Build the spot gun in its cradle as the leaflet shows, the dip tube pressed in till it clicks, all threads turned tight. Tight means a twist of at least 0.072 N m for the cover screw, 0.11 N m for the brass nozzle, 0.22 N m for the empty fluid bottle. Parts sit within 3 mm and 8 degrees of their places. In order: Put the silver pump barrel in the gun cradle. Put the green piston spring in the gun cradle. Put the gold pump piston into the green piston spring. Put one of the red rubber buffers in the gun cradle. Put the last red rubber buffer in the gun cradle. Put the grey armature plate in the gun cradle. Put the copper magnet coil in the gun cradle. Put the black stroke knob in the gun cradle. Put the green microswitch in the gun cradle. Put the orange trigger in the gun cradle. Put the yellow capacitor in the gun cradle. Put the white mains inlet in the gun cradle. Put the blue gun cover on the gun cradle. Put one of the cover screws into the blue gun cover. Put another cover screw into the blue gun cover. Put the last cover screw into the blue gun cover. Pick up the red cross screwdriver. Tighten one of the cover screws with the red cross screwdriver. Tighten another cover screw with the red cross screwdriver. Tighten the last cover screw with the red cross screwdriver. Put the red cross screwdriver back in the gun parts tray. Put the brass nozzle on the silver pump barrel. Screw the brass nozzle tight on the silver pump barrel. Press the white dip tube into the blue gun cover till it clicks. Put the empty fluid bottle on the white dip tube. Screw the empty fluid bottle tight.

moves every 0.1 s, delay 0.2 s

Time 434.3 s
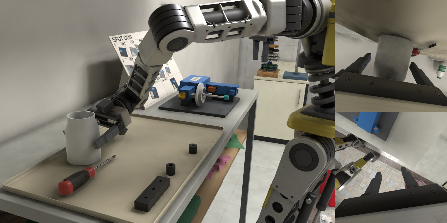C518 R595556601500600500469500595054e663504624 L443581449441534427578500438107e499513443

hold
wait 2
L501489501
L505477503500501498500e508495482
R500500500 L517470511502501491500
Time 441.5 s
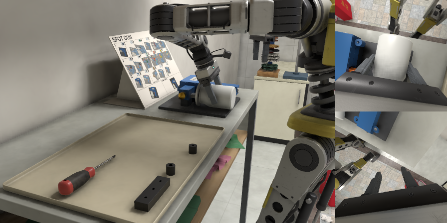C518 R595556601500600500469500595054e663505624 L546583552537593493459509409082e497511493

L497500497470501514500
L498499498476501511500e530504539
L498499498482501508500
L499500498491501504500
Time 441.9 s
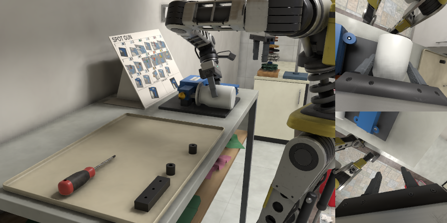C518 R595556601500600500469500595054e663504624 L545583551517585450463458417082e510510517

L499500499
hold
hold
L500500499
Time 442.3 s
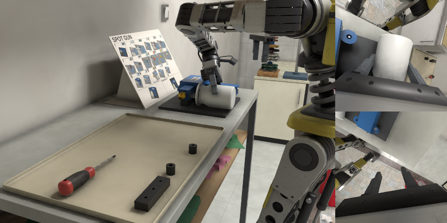C518 R595556601500600500469500595054e663504624 L545583551511576437466443425082e516511524

hold
L502500498
L503500497
hold
L503500497499500499500
hold
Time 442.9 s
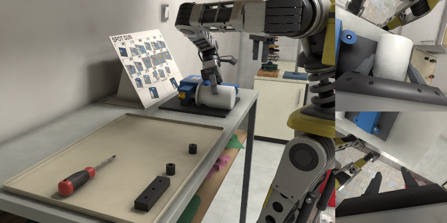C518 R594556601500600500469500595054e663504624 L545583551511577437467443425082e516511524

hold
L501500498
L500500499499501499511
hold
L500500499500500499500
hold
L500501500502500499500
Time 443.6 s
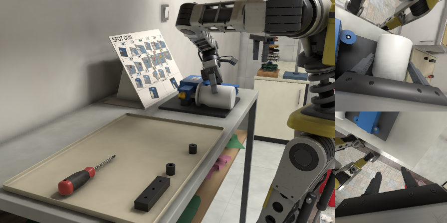C518 R595556601500600500469500595054e663504624 L545583551511576436466442426093e516511524

L500501501509500497500
L499502502518500495500
L499502502528500490500e468489459
L501502503535500485500
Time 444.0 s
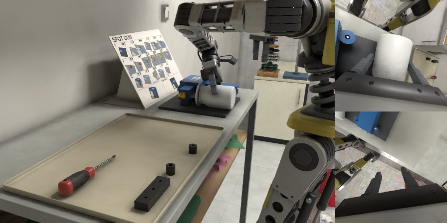C518 R595556601500600500469500595054e663504624 L545583551513580441465448422093e514511521

L501500504539500483500
L502500504539500483500
L502499504539500483500e483519426
L502499503538500483500e493523431
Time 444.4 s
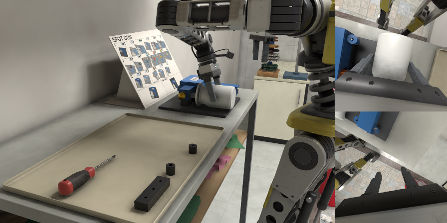C518 R595556601500600500469500595054e663504624 L545584552531594485459499409093e499509498

L501498502531500487500
L500498502522500491487
L500500502512500495500
hold
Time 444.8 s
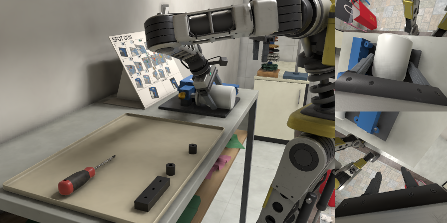C518 R594556601500600500469500595054e663504624 L546583553552578534466555424093e495519470

hold
L500501500498500500500
L500501500491500503496
L500502499482500507500
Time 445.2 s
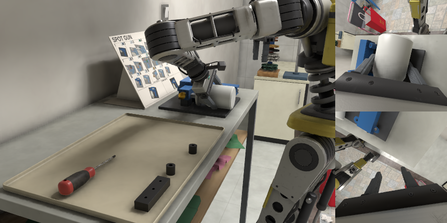C518 R595556601500600500469500595054e663504624 L546583553556572542469565431083e495522465

L499502498472500512500
L498502497464500515500e503472566
L498502497461500517500
L498502496460500518500
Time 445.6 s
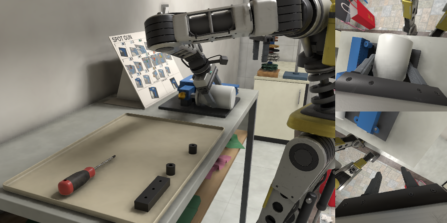C518 R595556601500600500469500595054e663504624 L546583553547585522463542417083e494516477

L497501496461500518500
L497500496462501517500e538499565
L498500497469501514500e537502551
L498499498478501510510
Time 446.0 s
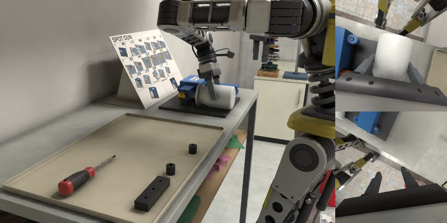C518 R595556601500600500469500595054e663505624 L545583552523591467461478411083e504509508

L499500498489501505500
L499500499
hold
L500500501501500500500
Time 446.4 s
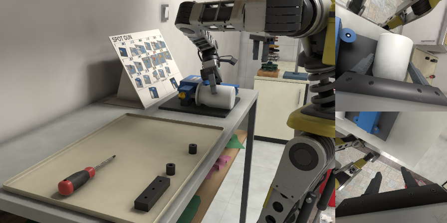C518 R595556601500600500469500595054e663504624 L545583551510578438467444424093e516510524

L501501501508500497500
L500501501517500493500
L500502502528500488500
L501502503536500484500e462497441
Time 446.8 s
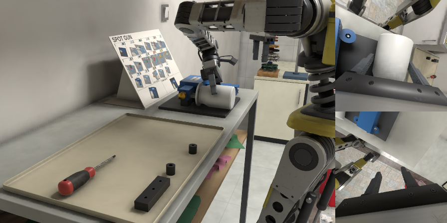C518 R595556601500600500469500595054e663504624 L545583551511580441465447422093e514510522

L502500503538500483500
L502499504539500483500
L502499504539500483500e483520426
L502499503538500483500e493524431
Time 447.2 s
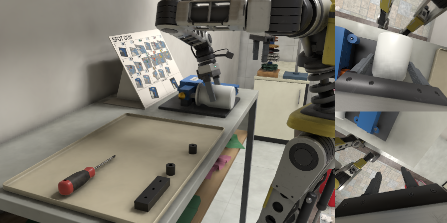C518 R595556601500600500469500595054e663504624 L545584552531594485459499409093e499509498

L501498503531499486500
L500499502522499491487
L500500501511500495500
hold
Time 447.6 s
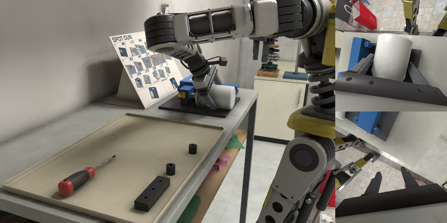C518 R594556601500600500469500595054e663505624 L546583553553578534466556424093e495519470

L500501500500500500500
L500501500498500501496
L500501500491500503500
L500502499483500507500
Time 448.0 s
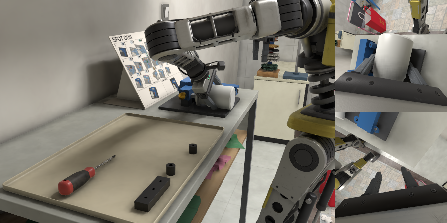C518 R595556601500600500469500595054e663505624 L546583554556572542469565430083e495522465

L499502498472500512500e498477549
L499502497464500515500
L498502497461500517500e513476574
L498502496461501517500
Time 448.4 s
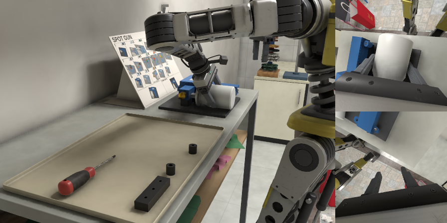C518 R594556601500600500469500595054e663505624 L546583553547586521463541417083e494515477

L498501496461501517500
L498500496463501516500e538500565
L498499497470501513500e536502550
L499499498479501510500
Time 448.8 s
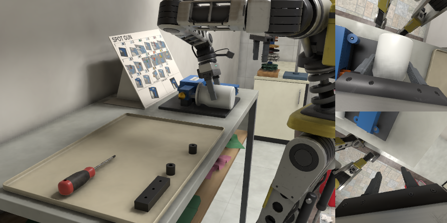C518 R595556601500600500469500595054e663505624 L545583552523591466461477411083e504508509

L499499498489501505500
hold
hold
L499500499499501500510
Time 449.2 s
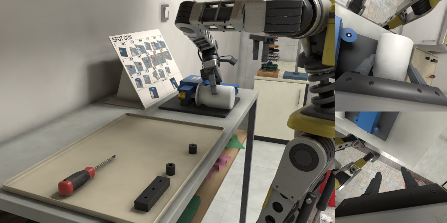C518 R595556601500600500469500595054e663505624 L545583551510577438467443425083e516510524

hold
hold
hold
L501500500502500499500
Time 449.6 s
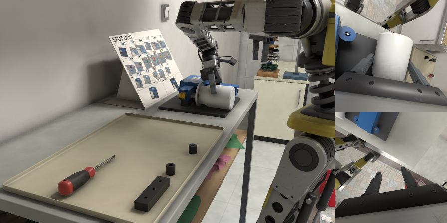C518 R594556601500600500469500595054e663505624 L544583551509577436467442425093e516510524

L501501501509500496500
L500502502517500493500
L500502502527500488500
L501501503536500484500e462494442
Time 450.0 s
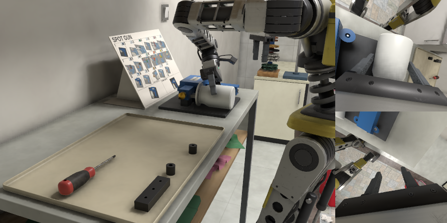C518 R595556601500600500469500595054e663505624 L544583551512582444464451421093e514510522

L502500503539499483500
L502499504539499483500
L502499504539500483500
L502499503538500483500
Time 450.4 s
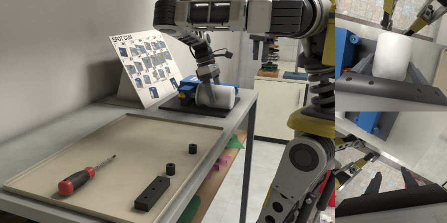C518 R595556601500600500469500595054e663505624 L545584552534594492460507409093e499508499

L501499502531500487500
L500499502522500491487e503515464
L500499502512500495500
hold
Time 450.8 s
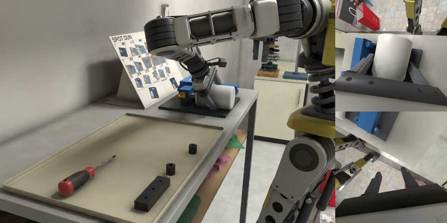C518 R594556601500600500469500595054e663505624 L546583553554576537467559426093e495519469

hold
L500501500498500500496
L500501500491500503500
L499502499482500507500
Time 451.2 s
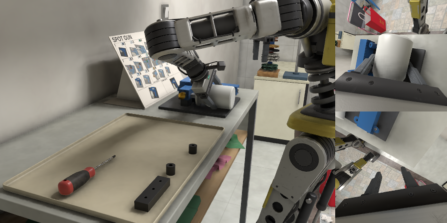C518 R595556601500600500469500595054e663505624 L546583554556572541469565430083e495521465

L499502498472500512500
L498502497464500515500e504475565
L498502497461500517500
L497501497461500517500e522481573
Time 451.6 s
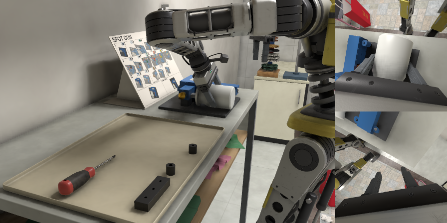C518 R595556601500600500469500595054e663505624 L546583553544588515462534414083e494515477

L497501496461500517500
L497500496463501517500
L498499497470501514500
L498499498478501510510
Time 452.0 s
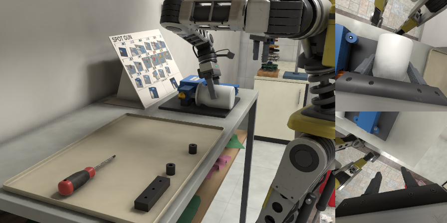C518 R595556601500600500469500595054e663505624 L545583552520589460462470413083e504508509

L499499499488501505500
hold
hold
L500501500502500500500
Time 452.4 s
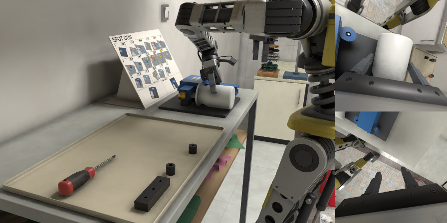C518 R594556601500600500469500595054e663505624 L544583551510577436467442425093e516511524

L500501500509500497500e489491489
L500501501518500492500
L500502502528500488500
L501502503535500485500
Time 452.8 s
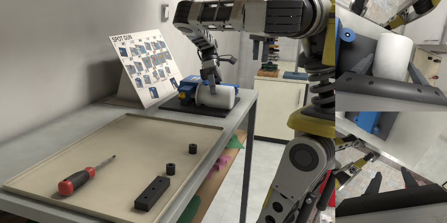C518 R595556601500600500469500595054e663505624 L544583551512582444465451420093e514510522

L502500504538500483500e466503433
L502499504539500482500e474510429
L502498504540500483500
L502499503538500484500
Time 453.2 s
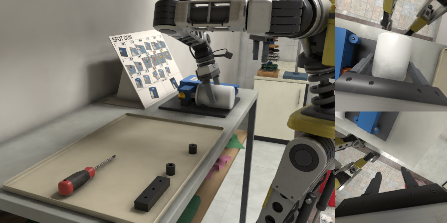C518 R595557601500600500469500595054e663505624 L545584552534594492459507409093e499508499

L501499502530500487500
L500499502522499490487
L500500502512499494500
hold
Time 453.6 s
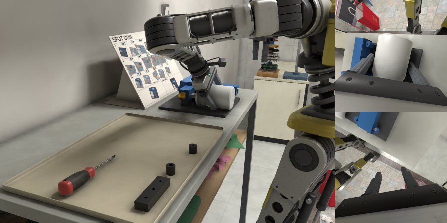C518 R594556601500600500469500595054e663505624 L545583553553576536467559426093e495519470

hold
L500501500498500501496
L500501500491500503500
L499502499482500507500e496483530
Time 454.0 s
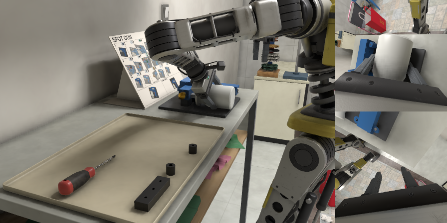C518 R595556601500600500469500595054e663505624 L546583554556572542469565430083e495522465

L499502498472500512500
L498502497464500515500
L498502497461500517500e513475574
L497502497461501517500
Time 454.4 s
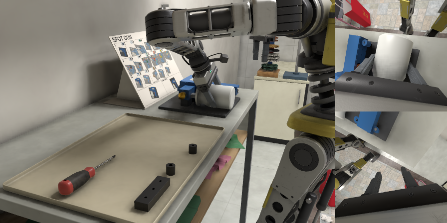C518 R595556601500600500469500595054e663504624 L545583553544588515462534414083e494515477

L497501496461501517500
L497500496463501516500
L498499497469501514500e537504551
L498499498478501510500
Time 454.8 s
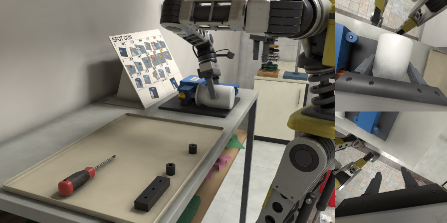C518 R595556601500600500469500595054e663505624 L545583552520589460462470413083e504508509

L499499498489501505500
L499500499
hold
hold
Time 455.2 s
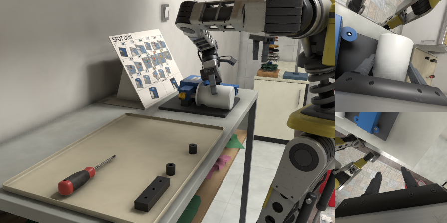C518 R595556601500600500469500595054e663505624 L544583551510577437467443425083e516510524

L499500499500501500510
hold
hold
hold
L501501501504500498500
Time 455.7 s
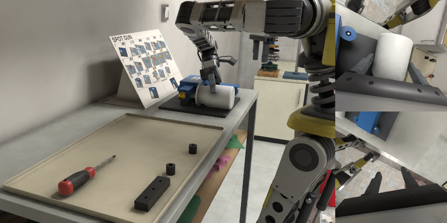C518 R595556601500600500469500595054e663505624 L544583551510577437467443425093e516510524

L501501501512500495500
L500502501523500490500
L500502502532500486500e463492449
L501501504537500484500
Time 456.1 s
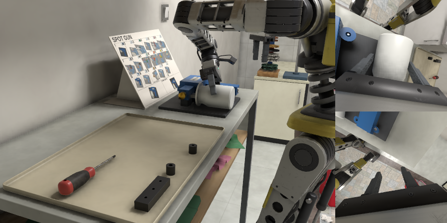C518 R595556601500600500469500595054e663505624 L544583551512582443465450421093e513509521

L502499504539500483500
L503499504540500483500e478517426
L502499503539500483500e488523427
L501498503534500485500
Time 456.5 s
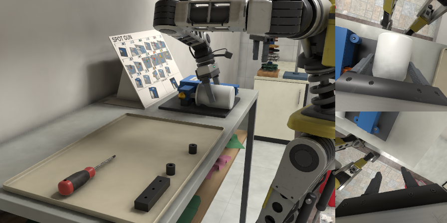C518 R595556601500600500469500595054e663505624 L545584552534594492459507409093e498509495

L500499502527500488500
L500499502517500492487
L500500501507499497500
hold
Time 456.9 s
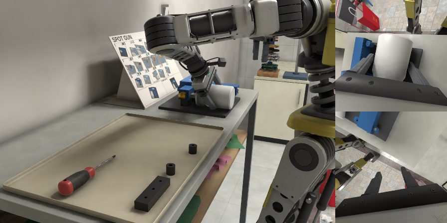C518 R595556601500600500469500595054e663504624 L545583554554576537467559426093e495520468

hold
L500501500495500501497
L500501499487500505500
L500502499477500509500e496478540
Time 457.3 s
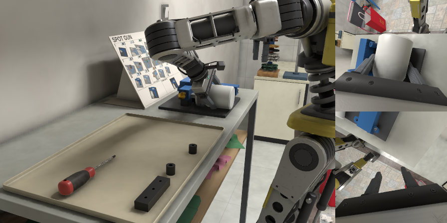C518 R595556601500600500469500595054e663504624 L545583554556572542469565430083e495521465

L499502498468500514500
L498502497462500517500
L498502497460501517500e518478575
L497501496461501517500
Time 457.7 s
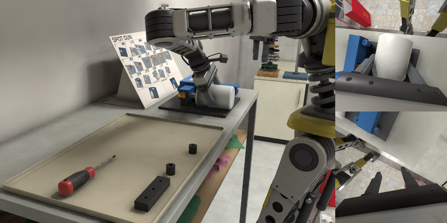C518 R595556601500600500469500595054e663505624 L545583553544588516462534414082e495513481

L497501496461501517500
L498500497465501515500
L498499497473501512500
L499499498484501507511e523505526
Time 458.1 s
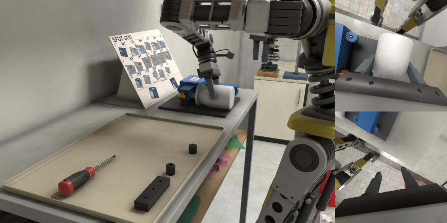C518 R595556601500600500469500595054e663505624 L544583552520589460462469413082e506507512

L499499499493501503500
hold
hold
L501502500506500498500
